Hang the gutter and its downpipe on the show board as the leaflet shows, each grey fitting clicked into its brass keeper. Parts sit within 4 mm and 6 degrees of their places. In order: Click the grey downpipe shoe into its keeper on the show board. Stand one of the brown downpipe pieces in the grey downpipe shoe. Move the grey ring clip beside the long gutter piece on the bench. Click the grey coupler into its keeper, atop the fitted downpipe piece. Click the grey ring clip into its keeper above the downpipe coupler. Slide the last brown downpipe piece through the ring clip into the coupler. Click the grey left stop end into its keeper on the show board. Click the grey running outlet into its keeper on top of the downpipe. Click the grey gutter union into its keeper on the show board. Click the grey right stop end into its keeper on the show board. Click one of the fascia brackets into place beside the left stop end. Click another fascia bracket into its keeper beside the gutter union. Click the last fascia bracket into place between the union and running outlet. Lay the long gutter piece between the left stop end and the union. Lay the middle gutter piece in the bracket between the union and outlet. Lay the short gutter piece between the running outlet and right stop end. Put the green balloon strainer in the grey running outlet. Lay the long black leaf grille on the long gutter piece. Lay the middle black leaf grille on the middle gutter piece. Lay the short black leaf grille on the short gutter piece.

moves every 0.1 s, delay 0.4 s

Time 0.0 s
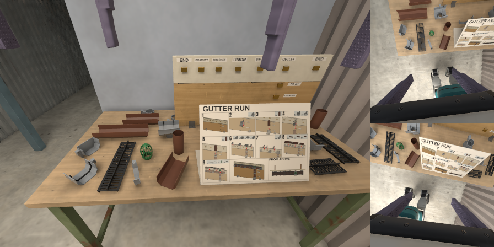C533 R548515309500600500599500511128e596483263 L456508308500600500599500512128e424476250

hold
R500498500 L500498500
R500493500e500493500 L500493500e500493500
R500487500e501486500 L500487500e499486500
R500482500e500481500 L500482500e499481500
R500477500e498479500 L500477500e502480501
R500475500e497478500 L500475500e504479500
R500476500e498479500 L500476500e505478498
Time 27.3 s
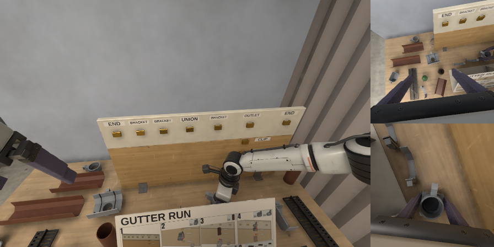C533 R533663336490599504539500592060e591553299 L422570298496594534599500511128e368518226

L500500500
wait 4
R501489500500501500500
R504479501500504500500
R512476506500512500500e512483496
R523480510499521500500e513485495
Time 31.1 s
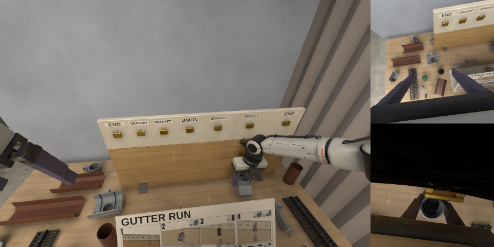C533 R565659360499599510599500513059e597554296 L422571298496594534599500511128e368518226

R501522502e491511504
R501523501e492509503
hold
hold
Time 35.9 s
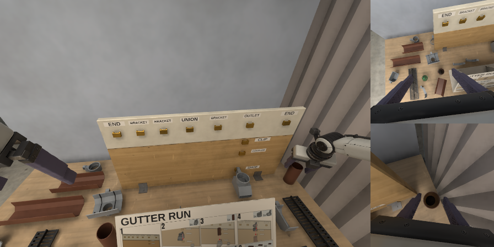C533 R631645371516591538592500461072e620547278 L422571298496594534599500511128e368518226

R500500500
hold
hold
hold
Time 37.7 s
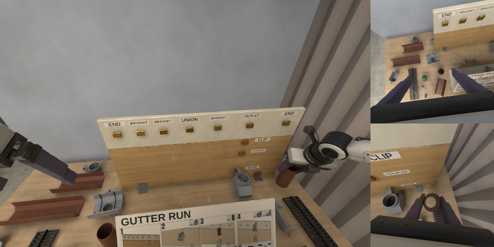C533 R605629355507590544598501482049e630541263 L422571298496594534599500511128e368518226

R454484507502490500500
R462491510502492500500e486492521
R469499510502494500500
R481508511501496500500
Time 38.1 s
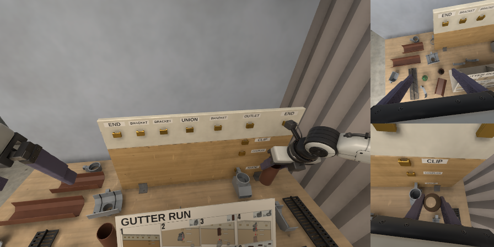C533 R582620352500588547600500500049e629539265 L422571298496594534599500511128e368518226

R490516510
R496515506
R499509503
R501504501
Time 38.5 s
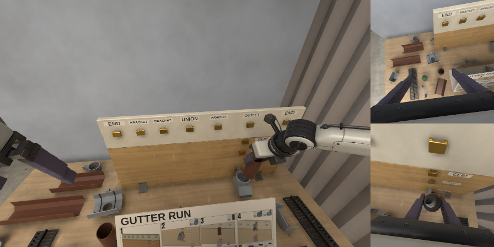C533 R566616356495587549599499511049e623536274 L422570298496594534599500511128e368518226

R501502500
R500501500
hold
R500500500
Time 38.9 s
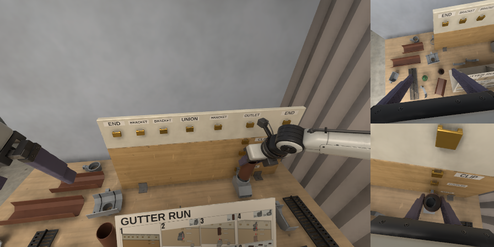C533 R564622359494587549599500512049e620538278 L422570298496594534599500511128e368518226

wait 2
R500505501503499501500
R500510503505499502500
R501510502
R500506501
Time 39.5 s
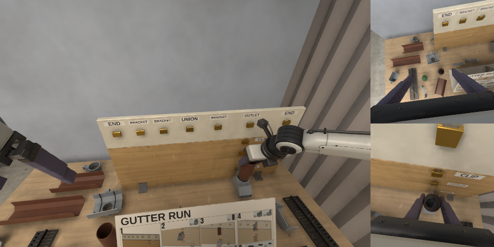C533 R565622359494587549599500512049e620538278 L422570298496594534599500511128e368518226

R500503499
R500503497
hold
R501504497498500500500
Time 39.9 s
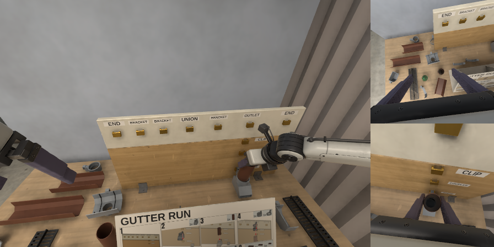C533 R565626360492585553599501513049e621540277 L422570298496594534599500511128e368518226

R500503501496500500500
R499502504494500499500
R499504506493500499500
R499506506494500499500
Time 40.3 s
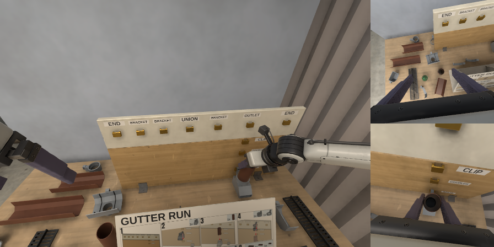C533 R565627359493584553599501513049e621541277 L422570298496594534599500511128e368518226

R499507504496500500500
R500506502
R500505500
R500504500
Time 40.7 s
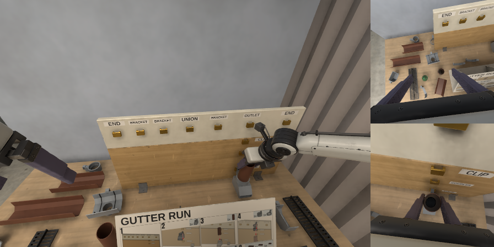C533 R565629361493589545599501513049e618540280 L422570298496594534599500511128e368518226

hold
R500503500500500500500
hold
hold
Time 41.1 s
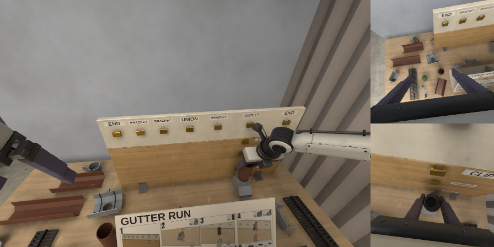C533 R565631362493590543599501513049e616541282 L422570298496594534599500511128e368518226

R500500500500500500500
hold
hold
hold
R500501500500500500519
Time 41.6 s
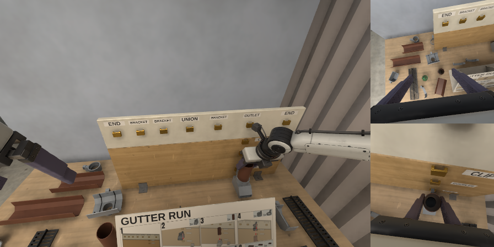C533 R564631362494590542599501513049e616541283 L422570298496594534599500511128e368518226

R501502500
R501502500500500501500
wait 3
R500501500
hold
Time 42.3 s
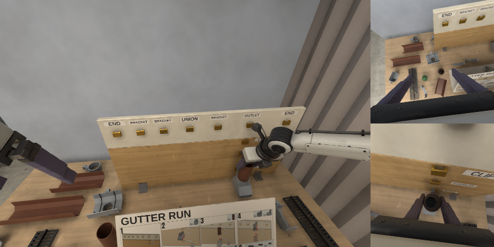C533 R565631362494590542599501513049e616541283 L422570298496594534599500511128e368518226

hold
hold
R500489495
R501477489500499499500
